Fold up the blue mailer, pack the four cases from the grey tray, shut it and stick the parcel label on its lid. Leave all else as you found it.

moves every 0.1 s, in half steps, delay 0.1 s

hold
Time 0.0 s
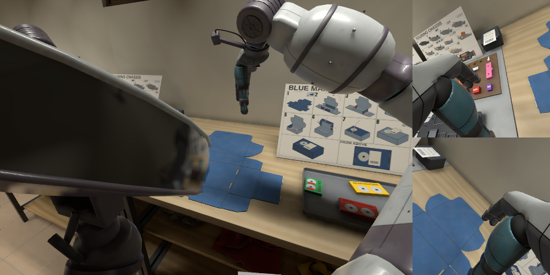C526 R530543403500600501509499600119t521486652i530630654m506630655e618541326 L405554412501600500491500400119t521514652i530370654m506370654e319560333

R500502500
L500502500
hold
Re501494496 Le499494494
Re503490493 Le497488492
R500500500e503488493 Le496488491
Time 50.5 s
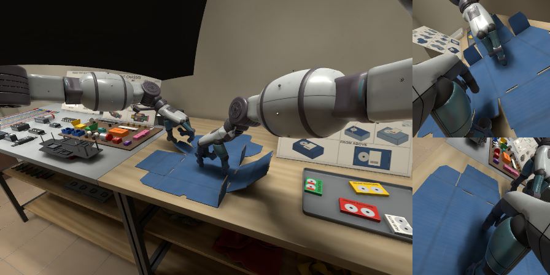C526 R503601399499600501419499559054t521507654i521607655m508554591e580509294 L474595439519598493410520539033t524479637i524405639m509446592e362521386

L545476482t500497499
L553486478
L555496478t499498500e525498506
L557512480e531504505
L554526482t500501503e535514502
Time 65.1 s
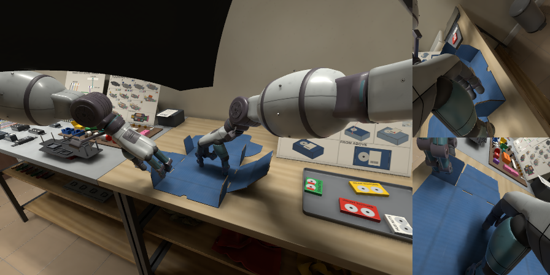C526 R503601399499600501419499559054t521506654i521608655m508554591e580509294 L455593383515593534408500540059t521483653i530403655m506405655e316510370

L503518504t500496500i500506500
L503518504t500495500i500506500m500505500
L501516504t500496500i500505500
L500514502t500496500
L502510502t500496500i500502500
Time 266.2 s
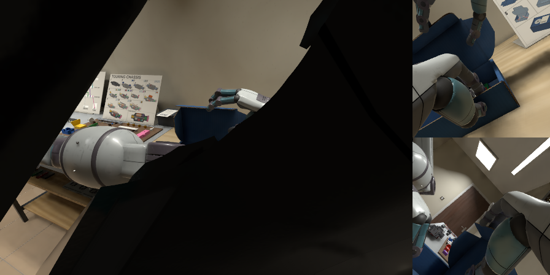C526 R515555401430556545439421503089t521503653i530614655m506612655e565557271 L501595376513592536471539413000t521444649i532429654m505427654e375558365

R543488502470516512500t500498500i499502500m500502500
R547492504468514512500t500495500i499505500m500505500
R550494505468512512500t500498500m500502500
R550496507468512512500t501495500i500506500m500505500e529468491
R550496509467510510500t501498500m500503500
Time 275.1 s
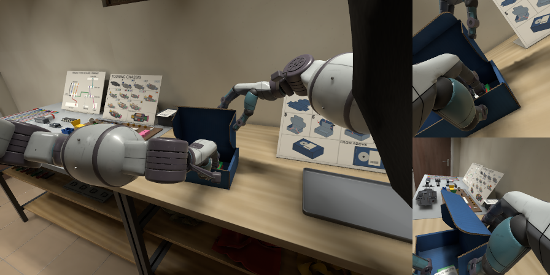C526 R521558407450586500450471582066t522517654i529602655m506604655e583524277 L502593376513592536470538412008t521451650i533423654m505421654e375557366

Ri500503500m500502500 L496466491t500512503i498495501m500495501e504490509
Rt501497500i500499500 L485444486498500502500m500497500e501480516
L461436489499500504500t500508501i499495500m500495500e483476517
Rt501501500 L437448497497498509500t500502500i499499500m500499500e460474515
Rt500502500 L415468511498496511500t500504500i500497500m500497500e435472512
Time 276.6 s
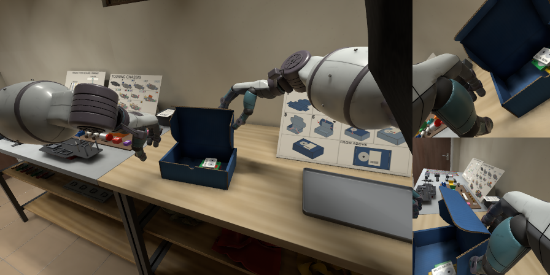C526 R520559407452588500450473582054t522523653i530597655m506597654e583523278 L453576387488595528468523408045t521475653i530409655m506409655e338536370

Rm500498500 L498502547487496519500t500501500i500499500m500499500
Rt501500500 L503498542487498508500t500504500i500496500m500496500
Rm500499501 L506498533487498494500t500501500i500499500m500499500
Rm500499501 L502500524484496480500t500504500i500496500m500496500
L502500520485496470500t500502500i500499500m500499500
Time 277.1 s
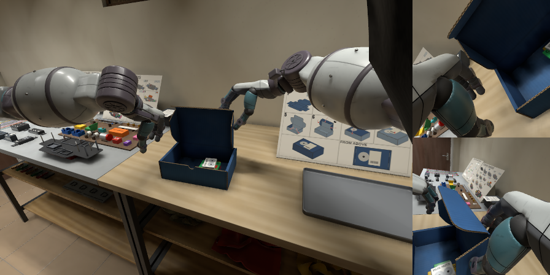C526 R521559407452588499450473582052t521522653i530595655m506594654e583524278 L452575399479597515469508405054t521479653i530404655m506404655e339532373

L502500520485496464500t500503500i500497500m500497500e445492477
L504502520485496464500i500499500m500499500e447492475
L505502519485496464500t500502500i500498500m500498500e451496474
L507504517485496464500e452498472
L507506517485496464500
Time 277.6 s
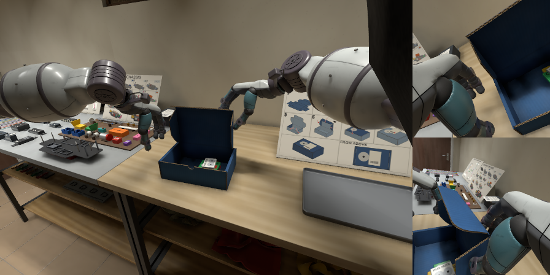C526 R521559407452588500450473582052t521522653i530595655m506593655e583524278 L455575404508600501475503403061t521483653i530401655m506401655e327531367

L507502519485496464500t500501500i500499500m500499500
L507504517485496464500
L505504515487496470500
L503502508493498483500
hold
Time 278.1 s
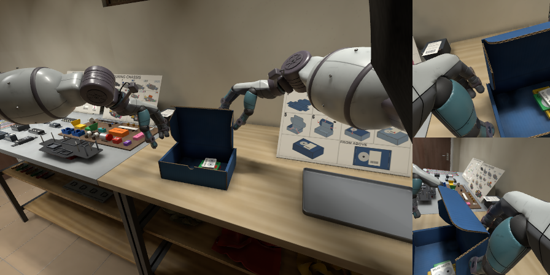C526 R521559407452588499450473582052t522522653i530595655m506593655e583524278 L458576407535593489478497403063t521484653i530400655m506400655e319531362

hold
hold
hold
hold
R498498498
R497498496
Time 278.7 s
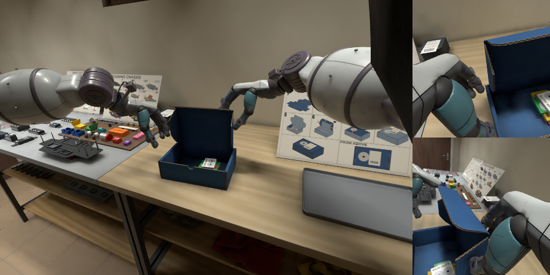C526 R521559407452588499450473582052t522522653i530595655m506593655e583523278 L458576408537592489478497402063t521484653i530400655m506400655e319531361

hold
hold
L502504498
L507518493
L514532489500498500500
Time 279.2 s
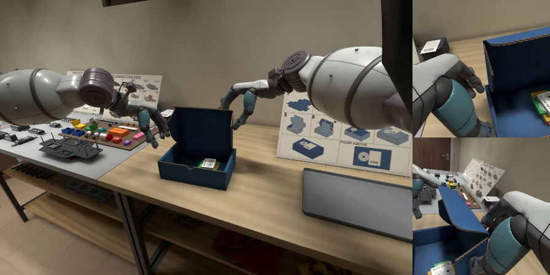C526 R520558407452588499450473582052t522522653i530595655m506593655e584523277 L459577407537592489478497402063t521484653i530400655m506400655e319532361

L518536487
L514532489
L509524492
L504520497e504504499
L502518500
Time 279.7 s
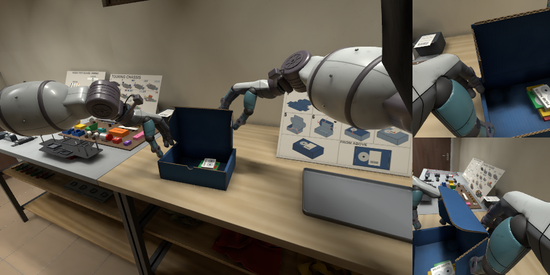C526 R520558407452588499450473582052t522522653i530595655m506593655e584523277 L462585405537592489479497402063t521484653i530400655m506400655e322537360

L500516500
L500516498
hold
L502516500502498500500
hold
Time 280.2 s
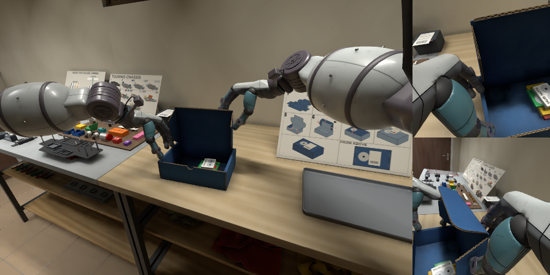C526 R520559407452588499450473582052t522522653i530595655m506593655e584523277 L462585405537592488479496402063t522484653i530400655m506400655e322537360

hold
R486500500502496500500 L502522500
R471502497504492501500 L502526500
R469506485511488504500 L502528498t498500501i500499500
R479512471518486507500t500501500e501526471
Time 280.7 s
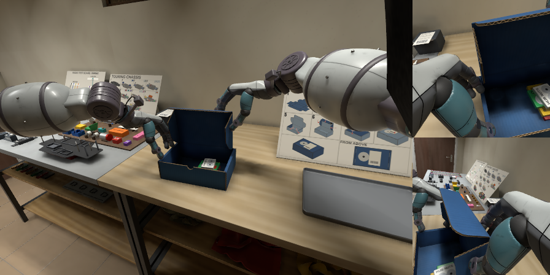C526 R516559405451587500446469578053t521521653i530595655m506593655e583526277 L462585405538592488479496402063t523485653i530401655m506400655e322537360

R487518462522484508500t501500500i500501500m500501500 Li499498500
R487522460522484510500t501499500i500502500m500502500 Lt497500500
R487528462520482511500
R488526468518482509500t501497500i501504500m500504500 Lt497501500
R493518481511488504500t500493500i501507500m500508500 Lt496501500
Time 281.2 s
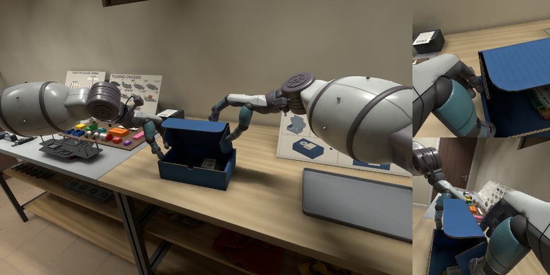C526 R512564395444583508439453564057t521519653i529597655m506595655e582534268 L462585405538592488479496402063t522484653i530400655m506400655e322537360

Rt500489500i501511500m500510500
Rt500488500i501512500m500509500
Rt501490500i501509500
R501500504
hold
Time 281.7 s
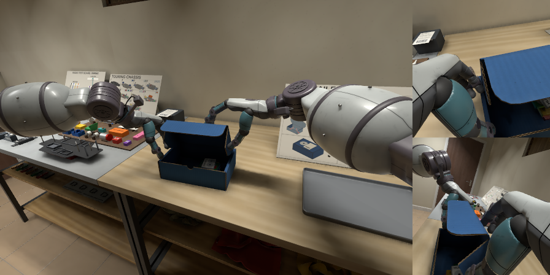C526 R512566394443582509437450560086t521504653i530613655m506607655e581537266 L462585405538592488479496402063t522484653i530400655m506400655e322537360

Rt500507500i500498500m500498499 Lt495501501
Rt500511501i500495501
R501500504500500498500m500498500
R500494500492504487500i500494500 Lt495501500
R499488496486508476500t500502500i500496500
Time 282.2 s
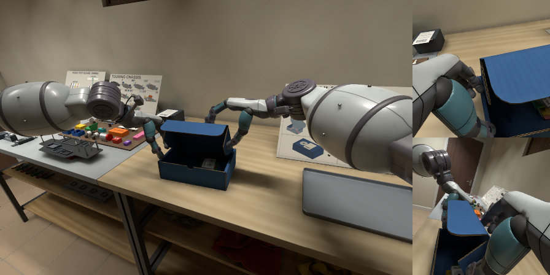C526 R512566394444583509437451561077t522511654i530612655m506605654e581537267 L462585405537592487479495402063t522484654i529400655m506400655e322537360

R499482496482510469500t500499500i500499500e533428512
R497484496482510469500i500502500m500500499e528426521
R498482498480510469500t500498500 Lt494501500
R494484499480508469500t500499500 Lt494502500
R494484501480508469500t500499500m500501500 Lt495501499
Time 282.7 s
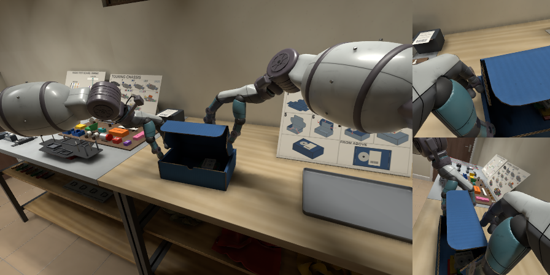C526 R512561392472596496434483573078t521510654i529612655m506605653e588518272 L462585405537592487479495402064t521484654i529399655m506400655e322537360

R494484501480510469500t500498499i501501500m500502500
R492484503478510469500i501502500 Li500500499
R492486503478510469500t500498500
R491488504478510469500m500501500 Lt495501500i501501500
R489492504481512471500t500502500i500497500m500498500
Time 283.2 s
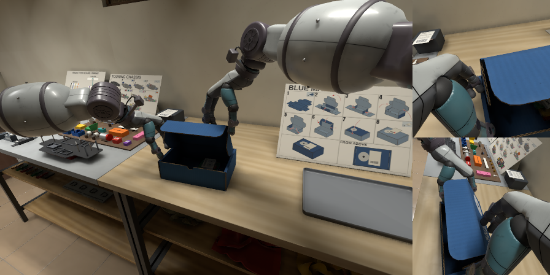C526 R510557391497598479442515580083t521508653i530615654m506607653e586506285 L462586405537592488479495402064t522485653i530400654m506400655e322537360

R487492504484518480500i500496501e485466541
R487494504490524490500t500501500i500498500m500499501
R486496502493528493500t500501500i500496500 Lt494500501
R482500501493530495500t500502500i500495500m500499501
R478502504498532498500t500503500
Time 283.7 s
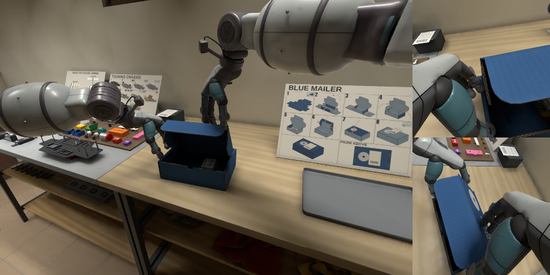C526 R506555390502595469464529588077t521510653i529611655m506605654e583501292 L462585405538592488480495402064t521484653i530400654m506400655e322537360

R478504504502532500500t500503500i501495500m500498500 Li499500501
R478508500507534503500i501496500
R479510498513532506500i501496500 Lt494500500
R487518498522524508500t500504500i500498500m500499500 Li500499500
R496524499530516507500t500505500i500498500m500498500e521526449
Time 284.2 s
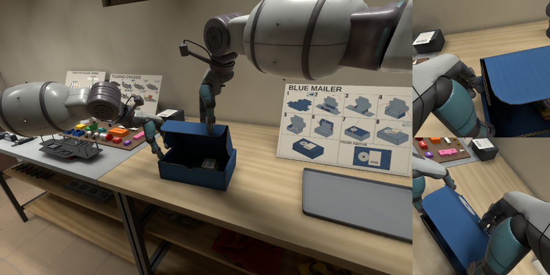C526 R501557391491597479490520597070t521514653i530605655m506603655e584504289 L462585405538592488479495402064t521484654i530400655m506400655e322537360

R499528496534512506500t500506500i500497500m500497500e522530443 Lt495500500
R500530498532510507500t500498500m500501500
R501536506521506504500t500496500i500497500m500501500
R505542515t500495500
R506546521498500500500 Lt495501499i500500499
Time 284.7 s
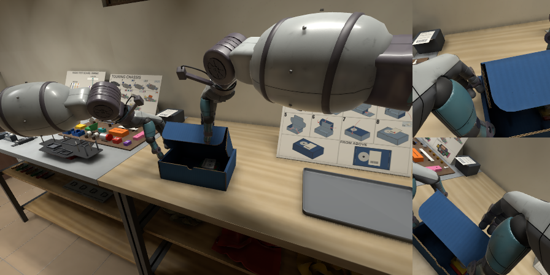C526 R501563391486599501497498600069t521514653i530603655m506603655e587511279 L462585405538592488480495402063t521484654i530400655m506400655e322537360

R505548519492500499500
R503548508496500501500
R501544496504500501500
R501532492506500501500t500503500e503514481
Rt500505500i500498500m500499500
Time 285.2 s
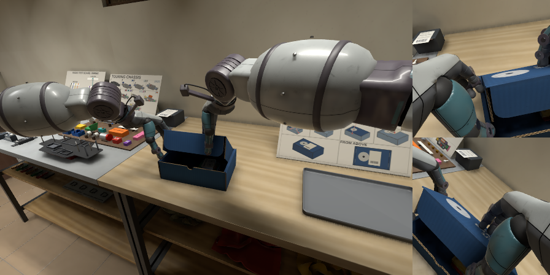C526 R501573393486599501498499600074t522509653i530603654m506603654e586516279 L462586405538592488480495402064t521484653i530399654m506400655e322537360

Rt500509500i500496500m500497500 Lt495500501
Li500500501
Ri500496500
Ri500496500
Rt500506500m500497500
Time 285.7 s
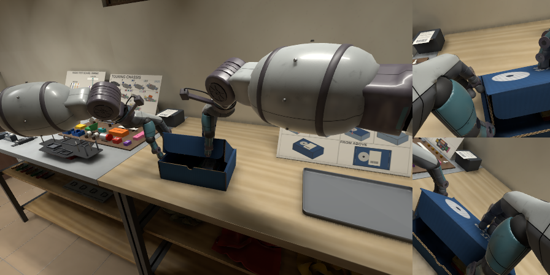C526 R501574393486599502498497600071t522511653i530602654m506603654e586516278 L462585405538592488480495402064t521484653i530400655m506400655e322537360

R502510502498498500500
R501520496504498501500m500498500 Lt495501500i500501500
R498532490508498501500
R498538486506500501500t500505500i500498500
R498538486502500500500t499504500
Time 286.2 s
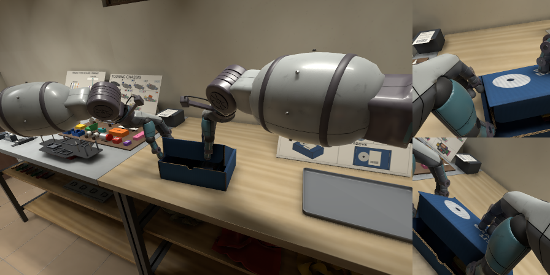C526 R500576392485599508497492600069t522512653i530601654m506602654e586518275 L462585405538592488480495402063t521484653i530400655m506400655e322537360

R495530485t499503500i500500501m500500501
R493522483494502499500t499502500i500502500m500500501 L502524500
R491514481493504497500t499498500i500505500m500502501 L500508500
R489508482493504495500t499499500 L494486501
R488504480493504495500t499497500i500506500m501499500 L487460504i500500499
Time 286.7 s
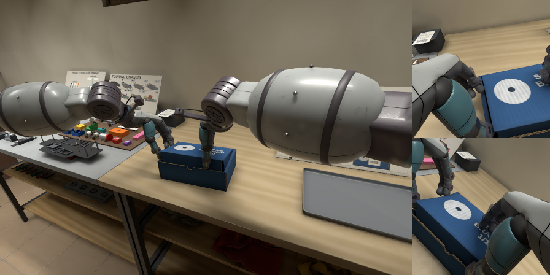C526 R499580387488599509500491600077t522510653i530604655m505610655e586522272 L462585405537592488480495402064t519484653i530400655m506400655e322537360

R490504479t500499500i500502500m501497500 L477438508t501500500
R493518481494500499500m501497499e498498502 L474440505t504500500i500499500e474458505
R496532487494498499500e498502502 L476452504
R499536494 L485474505t503500500
R500530498m500497500 L495494505
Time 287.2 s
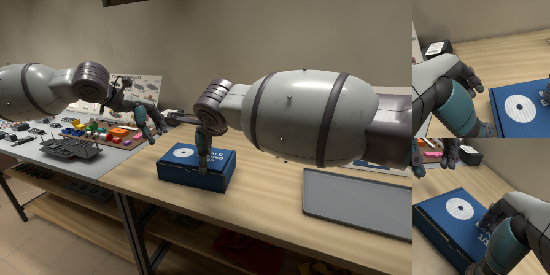C526 R497583383490599506501494600079t522508653i530608655m506608654e586523273 L456571406538592490480498402064t520485653i530399655m506400655e317529361

hold
Rm499498501
hold
Rm499498502 L500504500
hold
hold
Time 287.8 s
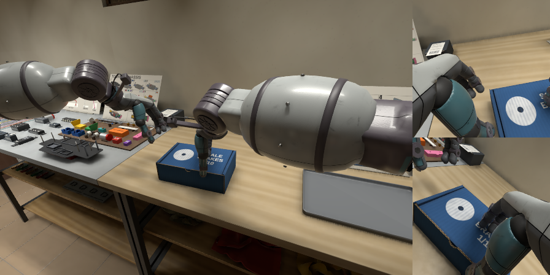C526 R497584384491599507501493600078t522508653i530607655m506607654e585524272 L456571407538592490480498402064t521485654i530399655m506400655e316528361

L502506502
hold
Rm500499502
hold
hold
R504502501494496501500t500501500i500499500m500499500 L499500514502516502500t500499500i500501500
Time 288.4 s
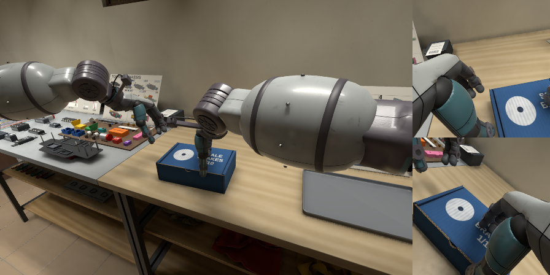C526 R497584383491599507501493600078t522508653i530607655m506607655e585524272 L456571407538592490480498402064t521485654i530399655m506400655e317529361

R509490503494490501500t500506500i500496500m500497500 L495498527507530505500
R514486508496478501500t500516500i500490500m500494499 L494494534509536505500t500496500i500502500m500502500
R516488511498468500500t501519499i500488500m500493499 L493494532509536503500t500499500i500501500m500501500
R518494511500464498500t501524496i500483498m500490498 L493496530507538503500
R519494513500462498500t499494500i500502500m500499500e513458504 L493496530507538505500t500500499
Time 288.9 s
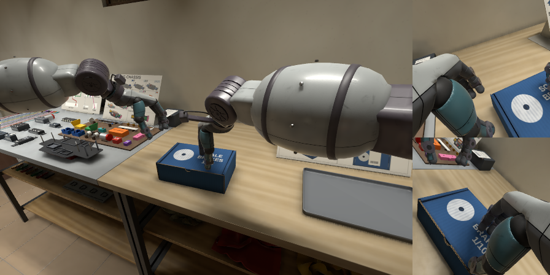C526 R500581385491600504479495598046t522529652i530593654m506598654e588517272 L454570414530594486451503413061t521483654i530401655m506401655e314522363

R521494515500462500500t499487501e512458508 L493496530509536505500i500501500
R521496515500462500500t499489502i500504501m500499501e508462509 L493496530509536503500m500501500
R521498513500464500500t500496500i500501500m500499500e504470511 L493498530507536503500
R519492515502464500500t500501500i500498500m500499500 L493492532509536503500t500500501
R519496513500462498500t500502500 L493496530509536505500t500499501i500501500
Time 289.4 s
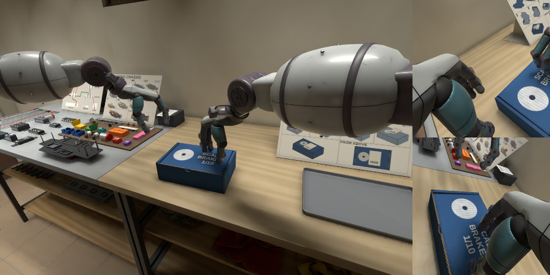C526 R505579389492600502450494586059t521518653i530597655m506598654e590509274 L452568421523596485427507432060t521482653i530402655m506402655e315518365

R519496513500462498500i500498500m500499500 L493496530509536505500m500501500
R519494515502464498500t500501500i500499500m500500501 L493494530509536505500t500496500i500502500m500502500
R519496513502464500500t500507499i500495499m500498500 L493498530507536505500t500499500m500501500
R519496513500462498500t500501500i500498500m500499500 L493496530507536505500i500501500e526494520
R519496513500462498500t500503500i500496500m500496500 L495494529509536505500
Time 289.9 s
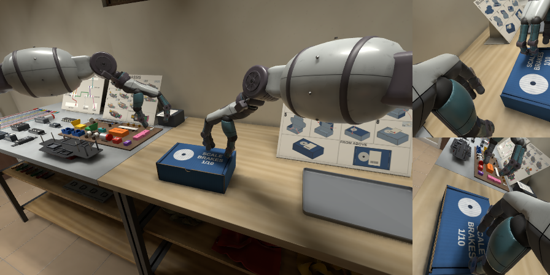C526 R510578392493600501424494564051t521523653i530594654m506597654e589507278 L450567429514598487409508460056t522480654i530403655m506403655e320517369

R519496513500462498500t500502500i500497500m500495500e485502531 L493496530509536505500
R519496513502462498500t500504500i500495500m500495500e484500533 L495496527509536503500t500499500m500501500
R519494515502462498500t500504500m500495500 L493496528507536505500i500501500
R517494513500464498500m500499500 L493496530509536505500t500500499
R516496511500464498500t501513498i500492499m500496499 L495498529509536505500t500499500
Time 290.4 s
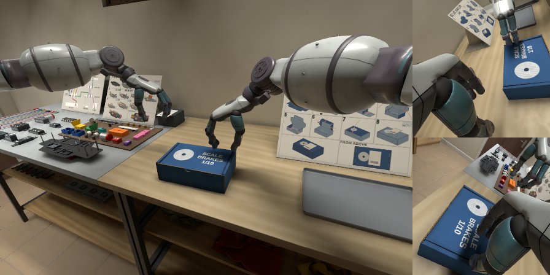C526 R515576395495600500406495534042t522527653i530588655m506590654e585508286 L448565437507599491400506493055t522480653i530404655m506404655e328516374

R519494513502462498500t500501500i500498500m500497500 L495500527509536505500
R519494515501462496500t500502500i500497500m500495500 L495498529509536505500i500501500m500501500
R517496513499466496500t499497501i500501501m500499501e477490543 L495500529507536507500t500499500
R510498508500480498500t500507499i500495499m500499499 L493502530510534508500i500501500
R505498503500492498500t500499500i500499500m500499500 L493502532512534508500t500499500i500502500m500501500
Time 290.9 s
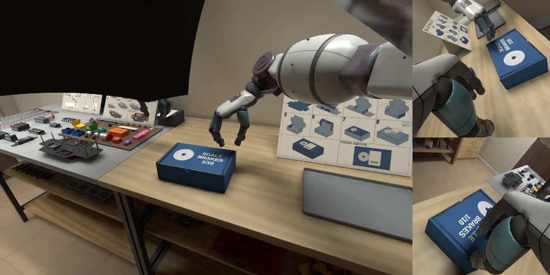C526 R519575399497600500400497501032t522532653i530584655m506586654e578508297 L446565446500600499405501530053t522479653i530405655m506405655e342516381

Rt500502500i500498500m500498500 L494502534512534510500t500496500i500502500m500502500
Rt500508499i500495499m500496500 L494504536514532512500t500499500e549478522
Rt500499500i500501500m500501500 L495508538515532514500t500499500e546476520
R500502500m500500501 L495510540517532513500
Rm500501500 L493516540517532513500i500501500
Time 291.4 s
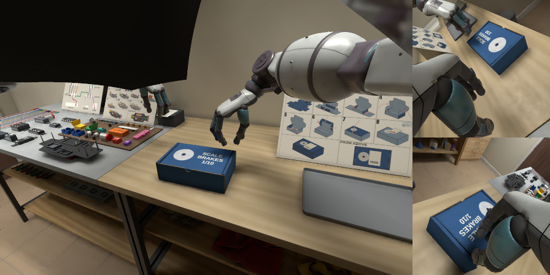C526 R520574399497600500400497500026t522536652i530581654m506584654e578508297 L444566455494599511417488554049t522477653i530407655m506407655e352512386

Rt500498501 L495512540517530513500t500499500m500501500
L495512538515530514500t500496500i500502500m500502500
L495514538515532514500t500498500
L495516538516532511500
L495514538516532511500
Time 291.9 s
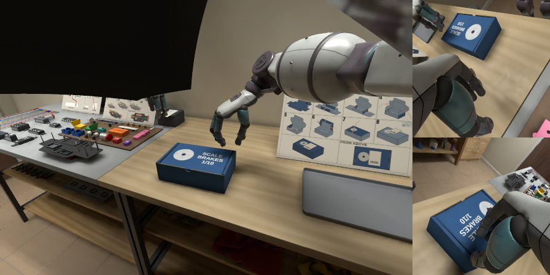C526 R520575399497600500400497501031t521532653i530583654m506584654e578508297 L442570466489595528438471573045t522475653i530409655m506409655e364508389

L493516538517532513500
L493514540517532513500
L493514538517530513500t499499500i500501500m500501500
L493516538517530513500i500502500m500502500
L493516538516532511500t500497500i500502500e521488504
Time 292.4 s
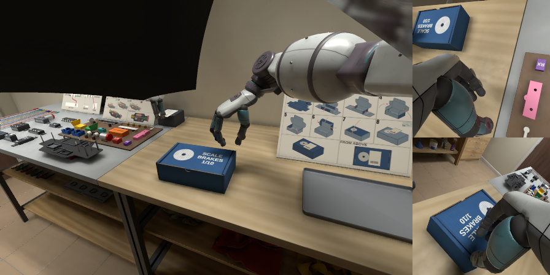C526 R520575399497600500400497501031t521532653i530583654m506584654e578508297 L440573477489589544465455582044t521474653i530410655m506410655e372506391

L493514538516532511500t500498500e519488505
L491514538516532511500e517492503
L492518536514532512500e514498501
L493518538516532511500i500501500m500501500
L493516538517532513500t500499500m500502500
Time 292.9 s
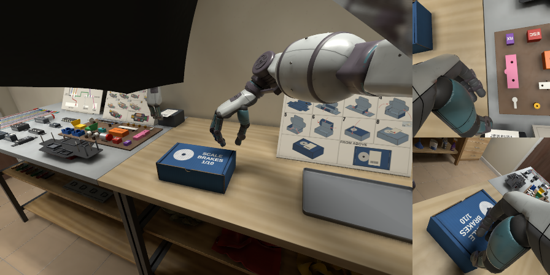C526 R520575399497600500400497501031t521532653i530583654m506584654e578508297 L438577489497580560499440580041t521473654i530411655m506411655e378504392

L491514540517532513500t500496499i500502499
L491514538516530511500t500498500i500501500
L490516536516528509500
L492514534514526510500t500501500
L496508521509516506500
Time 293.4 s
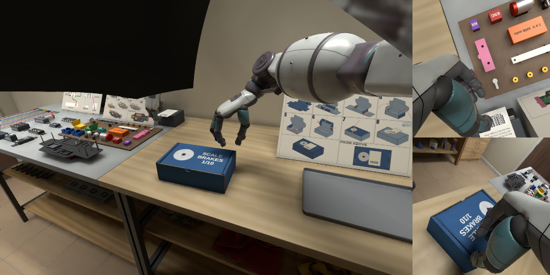C526 R520575399497600500400497501031t521532653i530583654m506584654e578508297 L436581500507571570526431568037t521471653i530413655m506413655e380505392

hold
hold
L500500498500500500500
hold
hold
L498500500
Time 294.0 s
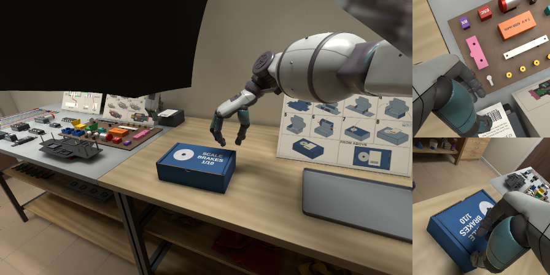C526 R520575399497600500400497501031t521532653i530583654m506584654e578508297 L436581501508570571529431566038t521471653i530413655m506413655e379505392

L498498500
hold
hold
hold
L504518511t500499500i500502500m500502500
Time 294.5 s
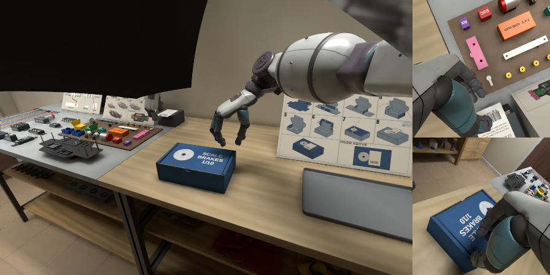C526 R520575399497600500400497501031t521532653i530583654m506584654e578508297 L435581501508570571529431566038t521471653i530413655m506413655e379505392

L507534525t500498500m500501500
L510538531t500494499i500504499m500502499
L512528530t500498500i500502500m500503500
L511516528t500497500i500504500m500505500
L510506523t500498501
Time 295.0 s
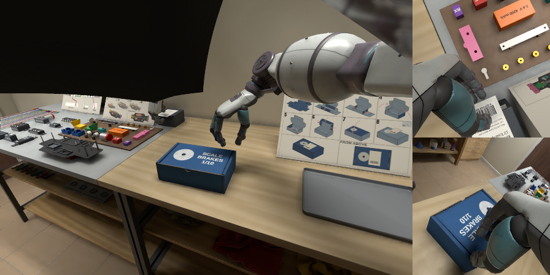C526 R520575399497600500400497501031t521532653i530583654m506584654e578508297 L437588508508571570529431566031t522467653i530416654m506416654e392508391

L506496513t500497500i500504500m500505500
L503492504t500496500i500504500m500505500
L498492498t500495500i500504500m500505500
L497492496i500504500m500504500
L497490496t500496500i500504500m500504500
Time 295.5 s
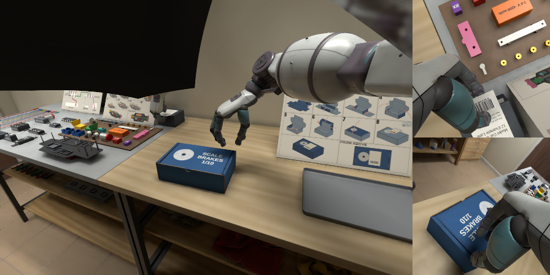C526 R520575399497600500400497501031t521532653i530583654m506584654e578508297 L438587510508570571529431566018t522462653i529422654m506424654e400507390

L499490496t500496500i500504500m500504500
L499494496t499496500i500505500m500504500
L499500496t499496500i500505500m500504500
L497502496t500495500i500505500m500505500
L497502496t500495500i500505500m500505500
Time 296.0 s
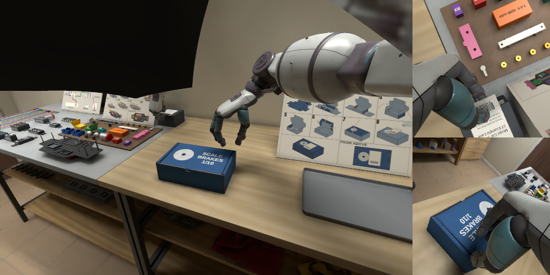C526 R520575399497600500400497501031t521532653i530583654m506584654e578508297 L438585508508570571529431566006t521456653i529429655m506430655e396506391

L500502498t500495500i500505500m500505500
Lt500495500i500504500
Lt500498499i500501499m500500499
Lt501495498i500503499m500501499
Lt501492496i500505497m500502498
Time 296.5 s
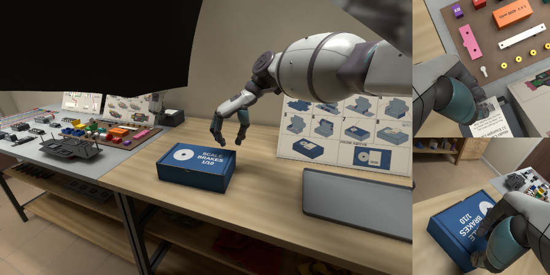C526 R520575399497600500400497501031t521532653i530583654m506584654e578508297 L438585508508570571529430566000t521452654i530433655m506434654e394507391

Lt501491497i500506498
Li500506498m500503499
hold
L500498500
L500498500
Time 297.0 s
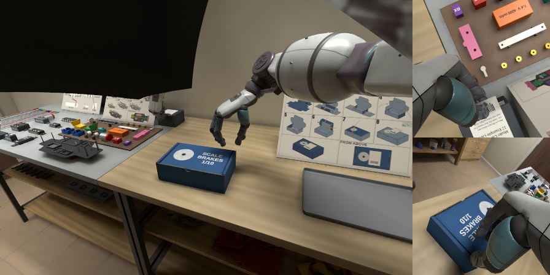C526 R520575399497600500400497501031t521532653i530583654m506584654e578508297 L438586508508570571529431566000t522452653i530434655m506434654e395507391

hold
hold
L502486500
L502472502
L503462504
